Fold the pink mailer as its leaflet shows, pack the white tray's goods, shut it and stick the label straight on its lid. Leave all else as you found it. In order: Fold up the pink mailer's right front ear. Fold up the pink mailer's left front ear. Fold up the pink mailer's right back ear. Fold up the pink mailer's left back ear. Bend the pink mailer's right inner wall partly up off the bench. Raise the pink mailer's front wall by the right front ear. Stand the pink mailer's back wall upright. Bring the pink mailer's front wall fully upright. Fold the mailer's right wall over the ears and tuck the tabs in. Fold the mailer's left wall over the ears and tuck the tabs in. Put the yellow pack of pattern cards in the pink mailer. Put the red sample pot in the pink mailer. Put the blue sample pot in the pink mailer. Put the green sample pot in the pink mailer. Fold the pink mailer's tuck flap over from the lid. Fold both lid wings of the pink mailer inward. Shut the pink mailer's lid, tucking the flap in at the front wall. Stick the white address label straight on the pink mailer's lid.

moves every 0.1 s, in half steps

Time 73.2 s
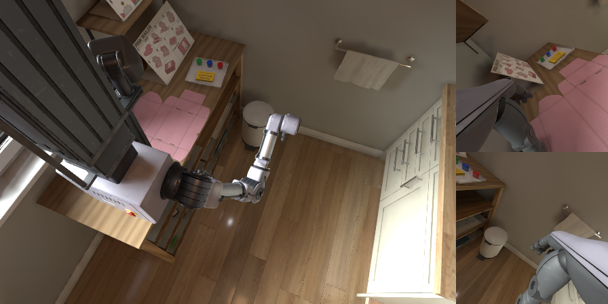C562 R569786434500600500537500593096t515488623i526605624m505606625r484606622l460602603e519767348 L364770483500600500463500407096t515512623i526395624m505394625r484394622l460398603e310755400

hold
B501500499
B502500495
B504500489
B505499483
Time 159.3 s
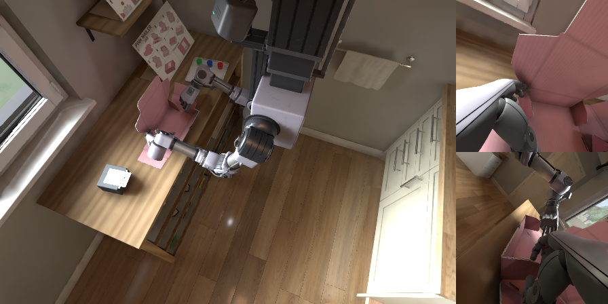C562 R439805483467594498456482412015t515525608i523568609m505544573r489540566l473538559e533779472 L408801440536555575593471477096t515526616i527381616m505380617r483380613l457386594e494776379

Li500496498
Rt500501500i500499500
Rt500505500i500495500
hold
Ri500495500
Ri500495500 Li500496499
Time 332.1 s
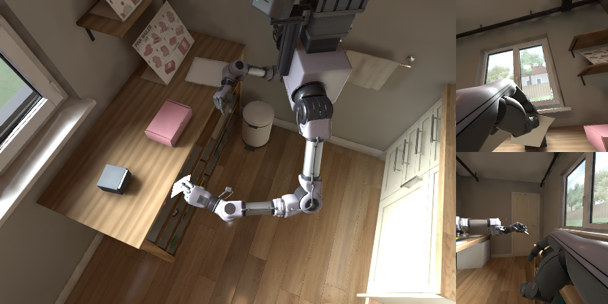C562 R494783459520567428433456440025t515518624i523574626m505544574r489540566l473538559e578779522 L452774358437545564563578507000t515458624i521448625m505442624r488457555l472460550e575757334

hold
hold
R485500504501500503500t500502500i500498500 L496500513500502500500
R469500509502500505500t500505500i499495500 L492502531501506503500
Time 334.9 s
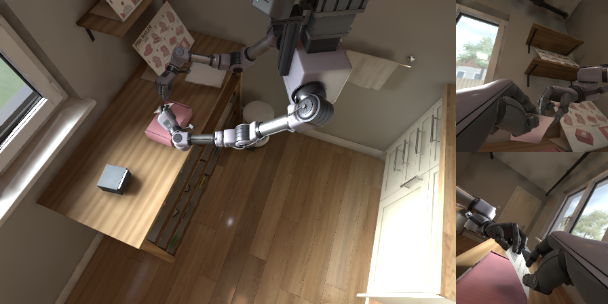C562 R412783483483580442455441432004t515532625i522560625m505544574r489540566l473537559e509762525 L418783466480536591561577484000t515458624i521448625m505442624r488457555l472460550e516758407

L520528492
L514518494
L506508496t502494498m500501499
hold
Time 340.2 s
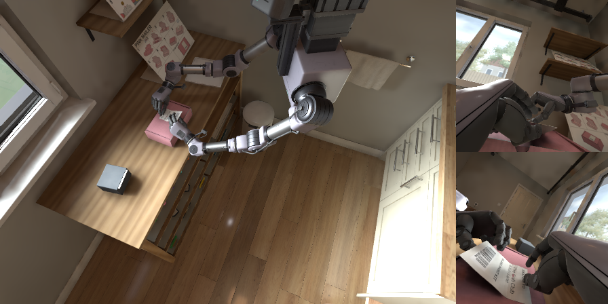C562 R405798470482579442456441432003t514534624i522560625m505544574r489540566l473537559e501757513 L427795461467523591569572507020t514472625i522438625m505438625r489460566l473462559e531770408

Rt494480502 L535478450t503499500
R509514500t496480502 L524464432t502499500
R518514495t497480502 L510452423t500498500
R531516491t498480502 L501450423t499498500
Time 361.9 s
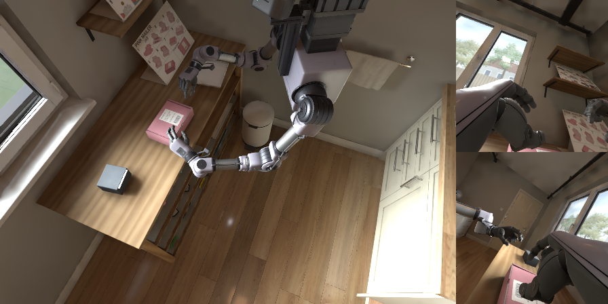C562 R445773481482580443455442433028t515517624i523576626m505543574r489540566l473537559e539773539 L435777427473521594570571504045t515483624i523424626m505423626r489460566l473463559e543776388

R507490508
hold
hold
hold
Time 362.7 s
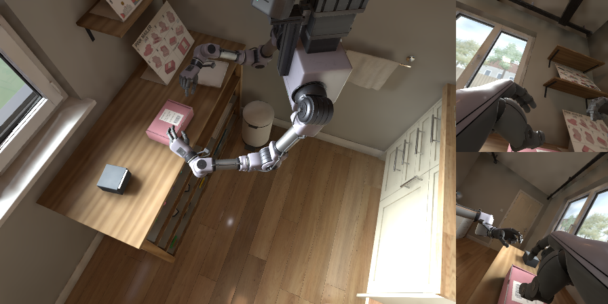C562 R446772482482580442455441433028t515517624i523576626m505543574r489540566l473537559e539772541 L435777427473521594570571504045t515483624i523424626m505423626r489460566l473463559e543776388

hold
hold
hold
hold
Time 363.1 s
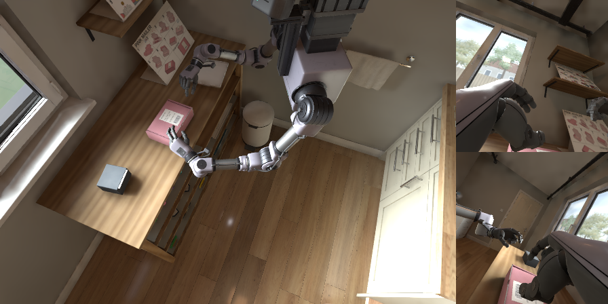C562 R446772482482580442455441433028t515517624i523576626m505543574r489540566l473537559e539772541 L435777427473521594570571504045t515483624i523424626m505423626r489460566l473463559e543776388

done
